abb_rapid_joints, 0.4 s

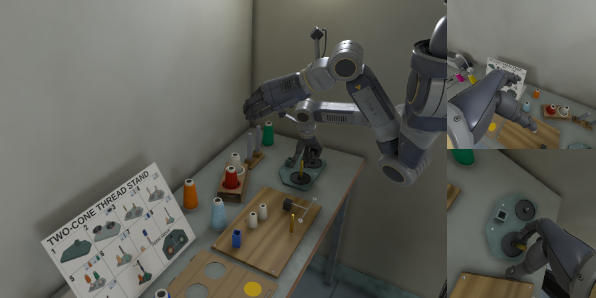R joints 6 20 -14 63 -9 -88 109, 475 -216 69, 7 37 -93, -19 -91 -37, 67, tips 18 -9 123, 24 73 125, 6 73 125, -10 40 66, -21 39 60. L joints -69 34 55 133 -36 -92 39, 456 121 450, 43 -41 -80, -73 -69 -4, 96, tips 15 12 123, 21 -106 124, 4 -106 125, -13 -107 122, -28 -104 102. Torso joints 781. Base. Camera 79 918 865, 46 -71 -53, -84 -54 -2
T_ROB_R: MoveAbsJ [5.9,20.3,-14.3,63.3,-9.2,-88.2,109.4], vmax, fine, tool0;
T_ROB_R: g_MoveTo 66.9;
T_ROB_R: Set_thumb [18.3,-8.6,122.8];
T_ROB_R: Set_index [23.8,73.1,125.4];
T_ROB_R: Set_middle [6.3,73.3,125.2];
T_ROB_R: Set_ring [-9.6,40.5,66.3];
T_ROB_R: Set_little [-21.2,39.1,59.6];
T_ROB_L: MoveAbsJ [-69.5,34.4,54.7,132.8,-36.2,-92.2,38.9], vmax, fine, tool0;
T_ROB_L: g_MoveTo 96.0;
T_ROB_L: Set_thumb [15.0,12.0,123.1];
T_ROB_L: Set_index [21.1,-105.7,124.2];
T_ROB_L: Set_middle [4.0,-106.2,125.3];
T_ROB_L: Set_ring [-12.6,-106.9,121.5];
T_ROB_L: Set_little [-28.2,-104.4,102.2];
Set_torso [781.2];
Set_base [0.0,0.0,0.0];

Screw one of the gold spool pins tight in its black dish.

T_ROB_R: MoveAbsJ [12.9,16.6,-19.6,68.3,-7.7,-76.8,60.9], vmax, fine, tool0;
T_ROB_R: g_MoveTo 37.8;
T_ROB_R: Set_thumb [15.3,20.0,124.3];
T_ROB_R: Set_index [23.2,73.9,125.3];
T_ROB_R: Set_middle [6.4,73.2,125.5];
T_ROB_R: Set_ring [-9.6,40.4,65.5];
T_ROB_R: Set_little [-21.0,39.1,59.6];
T_ROB_L: MoveAbsJ [-69.5,34.3,54.8,132.8,-36.1,-92.2,38.9], vmax, fine, tool0;
Set_base [-1.0,0.0,-0.1];
